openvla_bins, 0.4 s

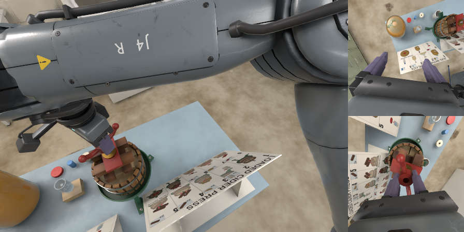R -183 72 406, 0 60 80, -85 -43 32, 34. L -520 121 86, 1 42 91, 100 -1 -1, 94. Base. Head -29 53. Camera 705, 0 -60 -80

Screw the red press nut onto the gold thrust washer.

129 131 133 126 128 128 0 128 128 128 128 128 128 255 128 128 128 128 128
